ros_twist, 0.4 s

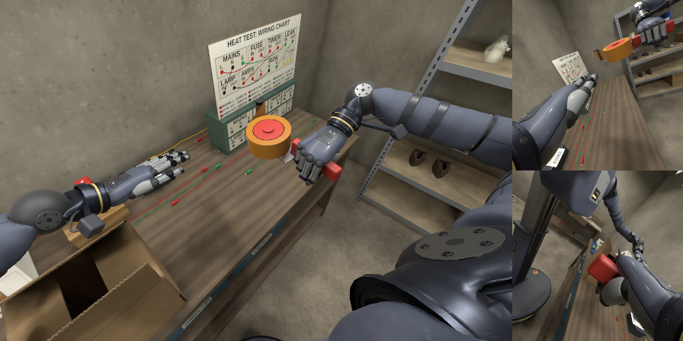R 351 -297 371, -8 31 -95, -23 92 32, 0, tips 17 58 103, 20 35 75, 5 33 75, -7 25 71, -18 27 73. L 491 -7 346, -2 -49 -87, -53 74 -41, 30, tips 55 -104 75, 27 -143 97, 4 -153 102, -18 -145 97, -40 -123 85. Base. Head -28 48. Camera 121 -36 781, 59 -32 -74, -47 -88 0

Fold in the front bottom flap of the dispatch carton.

right_twist: {linear: {x: -0.002, y: -0.001, z: 0.001}, angular: {x: 0.00, y: 0.00, z: 0.00}}
right_gripper: {position: 0.000}
right_thumb: {thumb_x: 0.000, thumb_y: 0.000, thumb_z: 0.000}
right_index: {index_x: 0.000, index_y: 0.000, index_z: 0.000}
right_middle: {middle_x: 0.000, middle_y: 0.000, middle_z: 0.000}
right_ring: {ring_x: 0.000, ring_y: 0.000, ring_z: 0.000}
right_little: {little_x: 0.000, little_y: 0.000, little_z: 0.000}
left_twist: {linear: {x: -0.002, y: -0.003, z: -0.001}, angular: {x: 0.00, y: 0.00, z: 0.00}}
left_gripper: {position: 0.029}
left_thumb: {thumb_x: 0.000, thumb_y: 0.000, thumb_z: 0.000}
left_index: {index_x: 0.000, index_y: 0.000, index_z: 0.000}
left_middle: {middle_x: 0.000, middle_y: 0.000, middle_z: 0.000}
left_ring: {ring_x: 0.000, ring_y: 0.000, ring_z: 0.000}
left_little: {little_x: 0.000, little_y: 0.000, little_z: 0.000}
cmd_vel: {linear: {x: 0.000, y: 0.000}, angular: {z: -0.493}}
head: {pan: 0.00, tilt: 0.00}
